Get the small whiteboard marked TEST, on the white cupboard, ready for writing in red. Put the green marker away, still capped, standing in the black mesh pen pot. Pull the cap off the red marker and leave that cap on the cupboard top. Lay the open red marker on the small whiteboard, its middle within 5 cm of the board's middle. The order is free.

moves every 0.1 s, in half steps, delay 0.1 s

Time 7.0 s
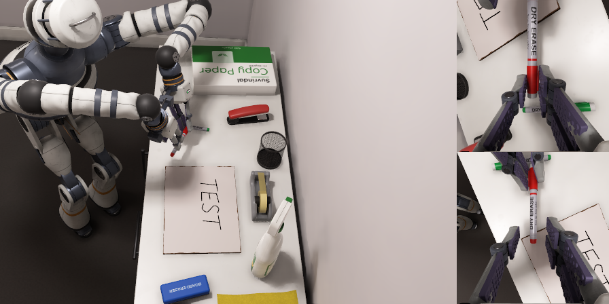C553 R487780464523592530593488464036e405724447 L496792488527588462414540532016e501744574

R511544504503498497500
R510548505
R508536503
R505524503
R503518503500500500464
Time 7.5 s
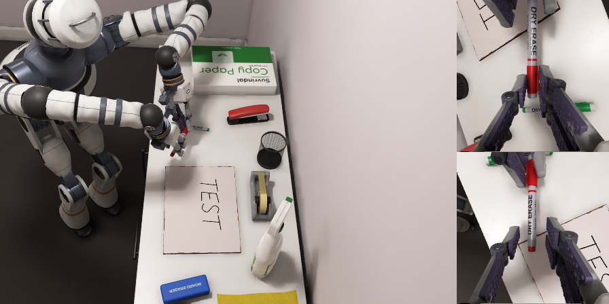C553 R489789465524592532593488465036e407728446 L496792488527588462414540532016e501744574

R501512502
hold
R500502500
hold
hold
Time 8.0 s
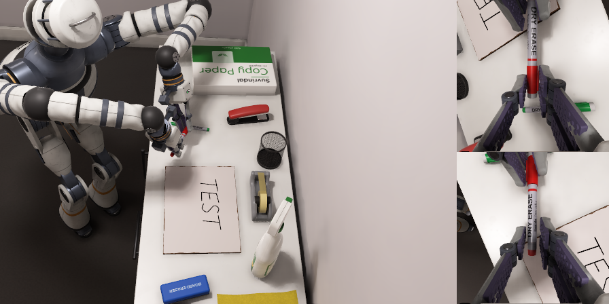C553 R489792465524592532593488465012e408729446 L496792488527588462414540531016e501744574

hold
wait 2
L505500515
L510500531
R500500497 L518502545
L518500548
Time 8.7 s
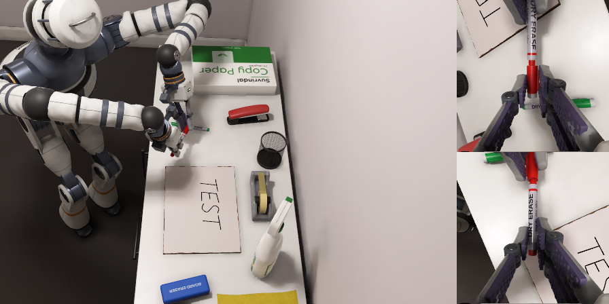C553 R489792465524592532593488465011e408729446 L497792491527588461414540531016e501745578

L512500532
L505500512
hold
hold
R500500500
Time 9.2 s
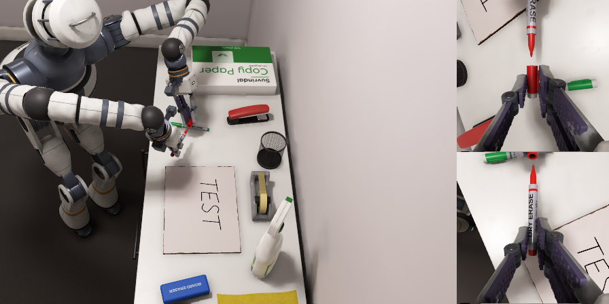C553 R489792465524592532593488465011e408729446 L500792497527588462414540532016e500747585

R506504482500508500500 L498500501502496506500
R515510447499520498500 L494500502506486519500
R526516417499534498500 L485502495506476532500
R533516398497546497500 L473506478508472540500
R534518392497554497500e505528488 L466514463510470542500
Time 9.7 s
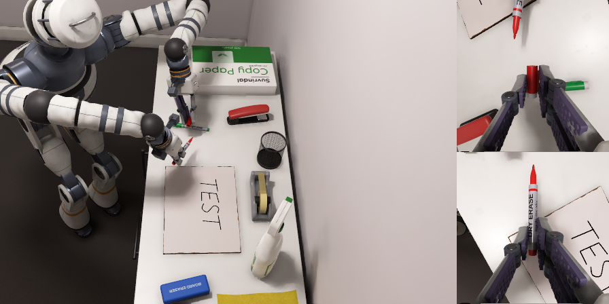C553 R492793456528592528587487453011e409732445 L498792497519592466407528524016e500746582

R534518386496560495500 L461524454510466542500e513502439
R532522393495560494500 L462536456507470539500e513516447
R528526407495556497500 L469546464505476533500e510518460
R524524429495544497500 L481542474501486520500e506514476
R516528452496528498500 L490540488
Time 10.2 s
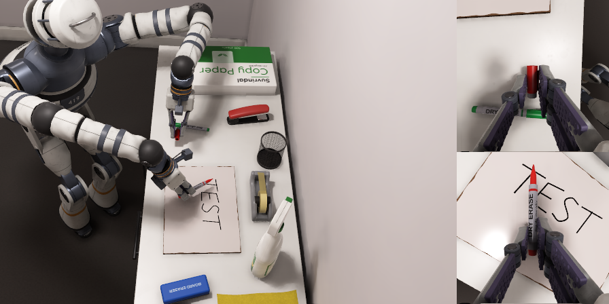C553 R500799429540591509554485418011e412740444 L489799487493597476400493499016e503747568

R511528470496516498500 L495532494500498503500
R507520486 L499522498
R503516495499502498525 L500516500500500500520
hold
hold
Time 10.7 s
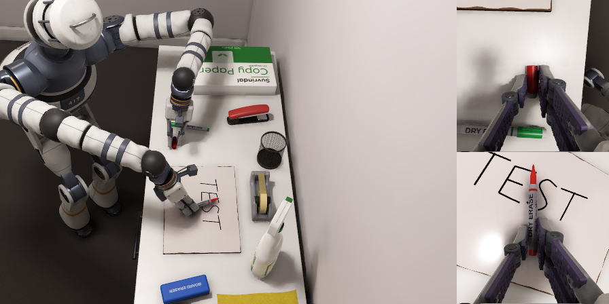C553 R502805422542591502542482411011e415747444 L488806485490597476401489496016e504750566

R500500500 L500500500
hold
hold
hold
hold
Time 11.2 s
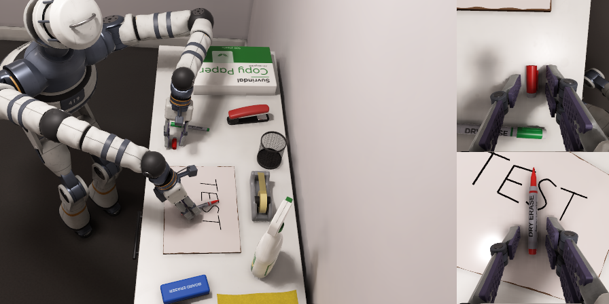C553 R502805422542591502542482411036e415747444 L488806485490597476401489497036e504750566

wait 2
R500494500 L500482503
R500486500500500500540 L499464508502504499500
R499478498500500500540 L497454515506526492500
R497474500500500500540 L495462522512548487500
R493468498500500500540 L495470525515560484500
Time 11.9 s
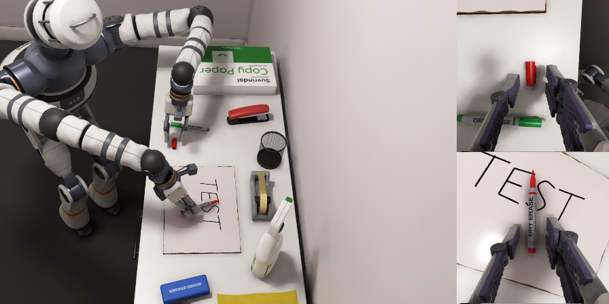C553 R502802422542591502542482411036e415746444 L487801487491597478400491503036e503747566

R486462496500500500540 L497478527516562481500
R479456494501500502538 L497482527516564481500
R474452491 L495486528517566480500
R468456490 L497490527518564482500
R461460489 L498494525517564483500
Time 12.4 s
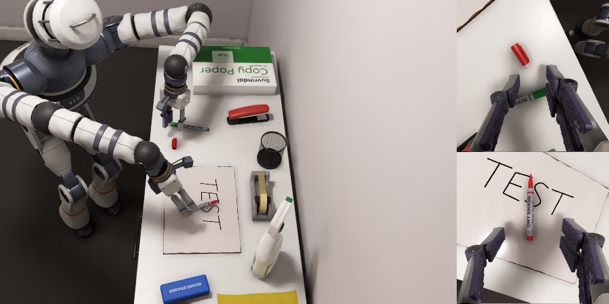C553 R498792420542591502542483411076e411738443 L486795494499600494416503555036e502743563

R457462487 L498496525517564483500
R456464485 L497498524517564480500
R454472487 L498500523516562481500
R453478485 L498502523516564481500
R457484487 L498504520516562481500
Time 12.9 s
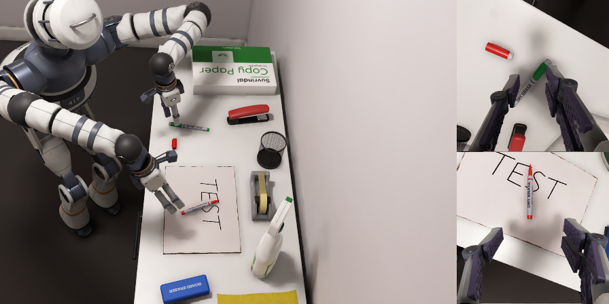C553 R487783417542591502542483411080e400727439 L486794500516599504460503592036e501740561

R461488489 L499506514516560481500
R467492489 L499510511514550485500
R472496489 L501510507512540490500
R485500495 L500508503508524493500
hold
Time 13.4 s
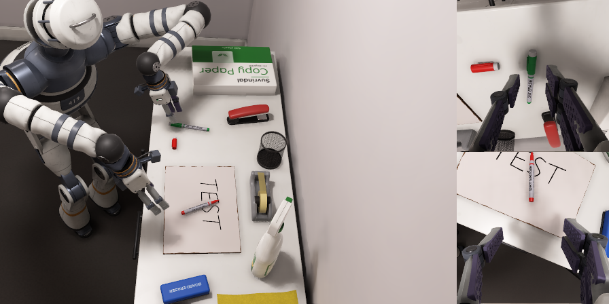C553 R478780414542591502542483411080e391721436 L486795504532595504508493599036e501740560

R500500500
hold
hold
R500500500 L500520503
L501542507
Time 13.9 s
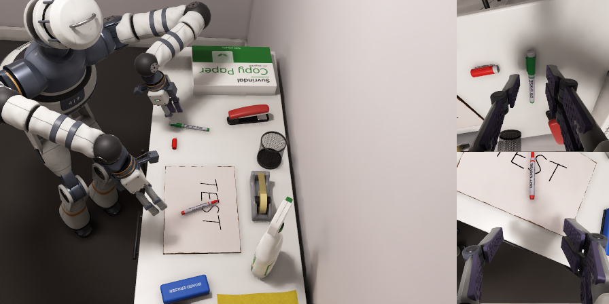C553 R477780414541591502542483411080e390721436 L486796504534594504512492599036e501740560

L502546506
L501534502
L500524500
L497518500498498501464
L500512500
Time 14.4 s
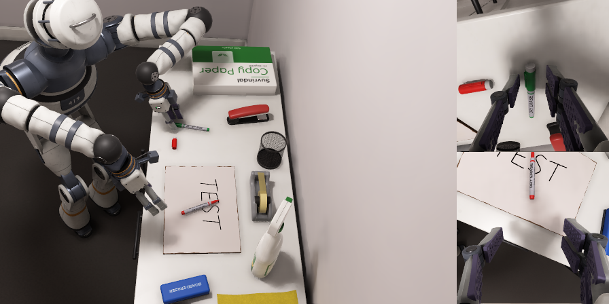C553 R477780414541591502542483411080e390721436 L486805505534594504512491599036e502744559

L500506500500500500500
L500504500
hold
hold
hold
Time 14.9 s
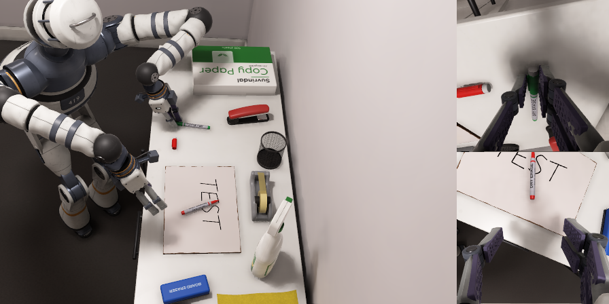C553 R477780414541591502542483411080e390721436 L486806505533594504512491599016e502744559

hold
hold
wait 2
L502484496
L506462495494496502500
L513430494485482507500
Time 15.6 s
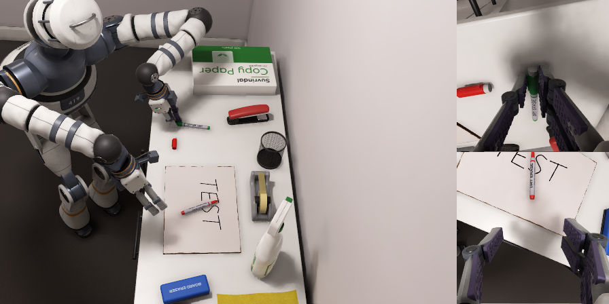C553 R477780414541591502542483411080e390721436 L486805505533594504511491599016e502744559

L522410492475468514500
L534406487467458520500
L544412481464452523500
L551422477461450523500
L556430476461450523500
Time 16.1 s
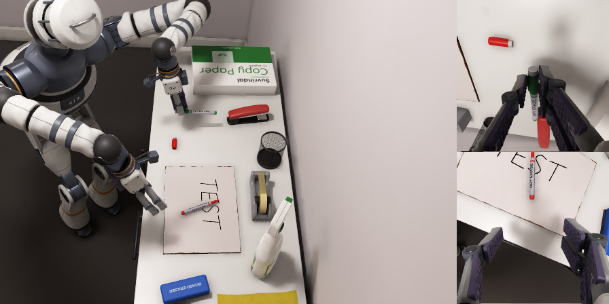C553 R477780414541591502542483411080e390721436 L492785502521597491483513598016e500740571

L559438476463452521500
L563442475463452521500
L567448471460450521500
L570452471460450521500
L573458472460450521500
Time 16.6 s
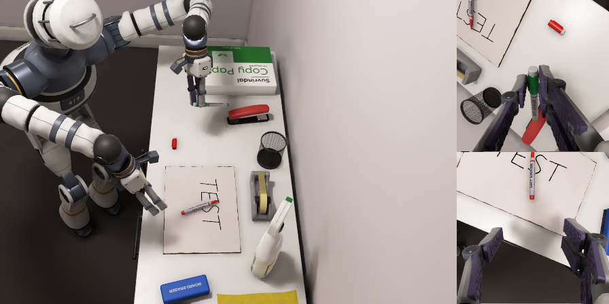C553 R477780414541591502542483411080e390721436 L508768496510593465440534572016e500741578

L575460470461450523500
L578464468461450523500
L580466468462450520500
L585470467460450521500
L588472467460450521500
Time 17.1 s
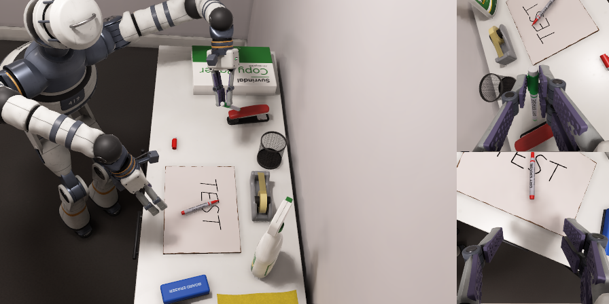C553 R477780414541591502542483411080e390721436 L527758488513580441410534527016e500743579

L591478464461450523500
L597480462461450523500
L601484461462450520500
L604488461463452518500
L593496465469460516500
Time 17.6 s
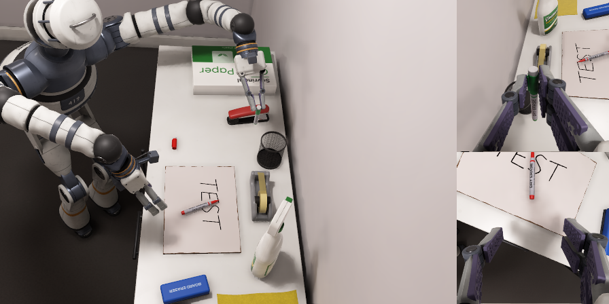C553 R477780414541591502542483411080e390721436 L551752479527561426404515477016e502745573

L576500472476468512500
L544502483487480506500
L518502493
L502500499499498498500
hold
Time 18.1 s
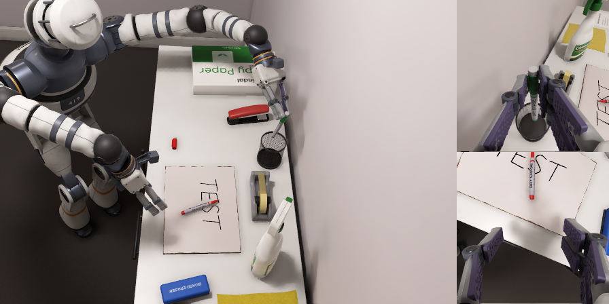C553 R477780414541591502542483411080e390721436 L566752473539552424411499454016e503746565

hold
L500540503
L497580505
L495604510
L493600511e503530534
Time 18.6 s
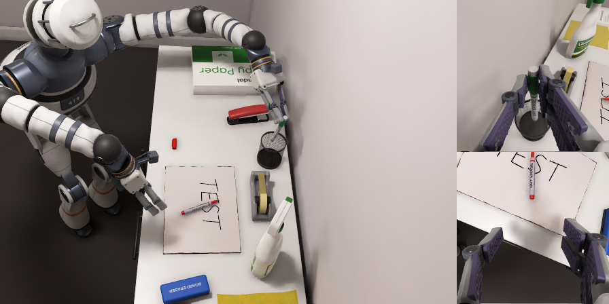C553 R477780414541591502542483411080e390721436 L566759473540551424411500454016e504750568

L494582508e500512524
Re499500496 L495562507501500502500e499502517
L497542505e499504508
L498526504501500502515e501498502
L498514501501500502512e500498500
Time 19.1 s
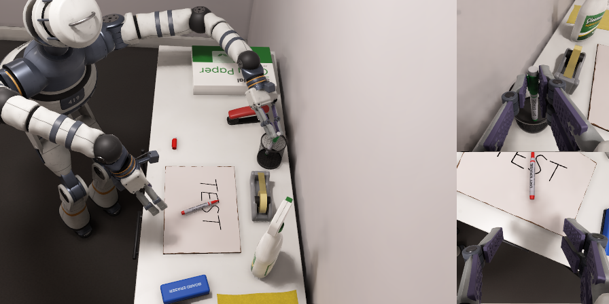C553 R477780414541591502543483411080e390721436 L565778475539551424411500454016e504754574

L500504500
hold
hold
hold
hold
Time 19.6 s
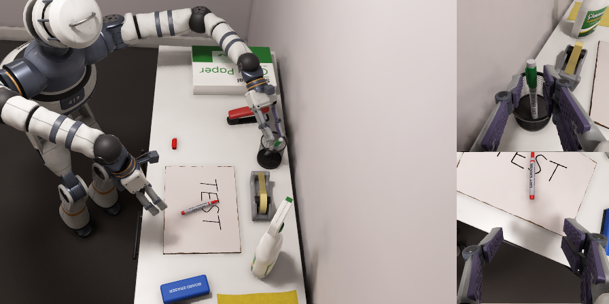C553 R477780414541591502542483411080e390721436 L565780475539552424411499454028e504754574

hold
L493490511
L487478525500500497540
L478464542500500497540
L473454555500502500540
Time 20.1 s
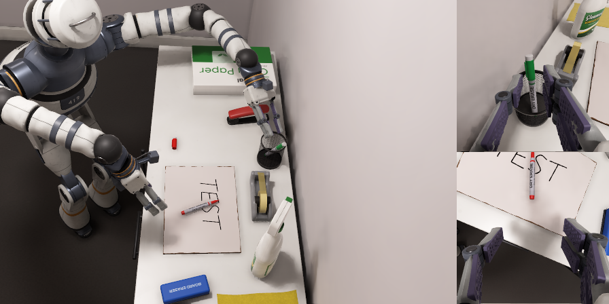C553 R477780414541591502543483411080e390721436 L563777479540552424411500454028e503753577

L468444564501502502540
L465442567501502502540
L467448557500500500520
L474458546
L485478526
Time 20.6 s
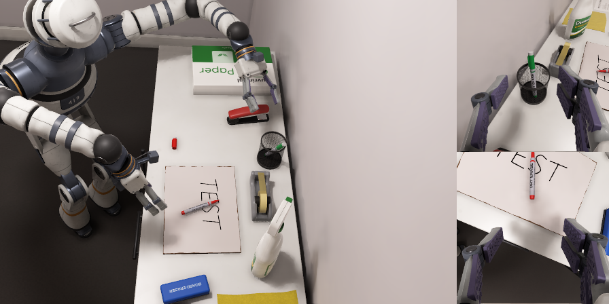C553 R477780414541591503543483411080e390721436 L555764494540551424411501454068e498752592

L495492510501502502500
hold
hold
hold
hold
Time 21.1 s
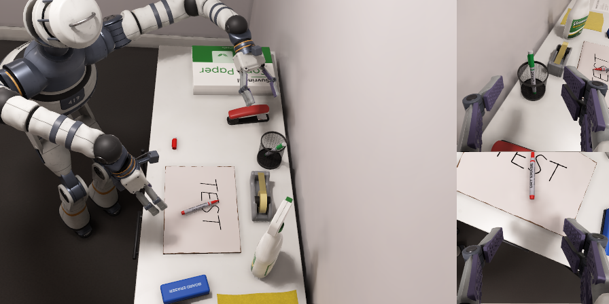C553 R477780414541591502543483411080e390721436 L554762497539552424411500454080e497752595

hold
hold
hold
hold
hold
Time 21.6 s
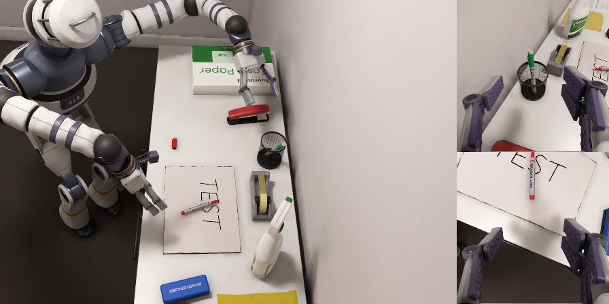C553 R477780414541591502543483411080e390721436 L554762497539552424411500455080e497752595

done
